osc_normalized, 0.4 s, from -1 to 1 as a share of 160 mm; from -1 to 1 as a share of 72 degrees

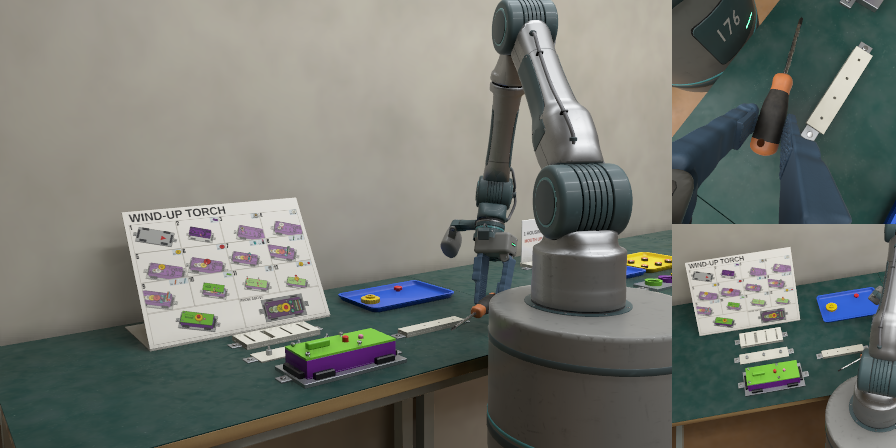R 331 -134 856, -18 39 -90, 98 19 -11, 33. Base. Camera -553 1026 1245, 75 -64 -15, -65 -76 -2

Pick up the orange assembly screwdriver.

[0.343, 0.088, 0.354, -0.090, -0.138, 0.311, 0.40, 0.000, 0.000, 0.000]
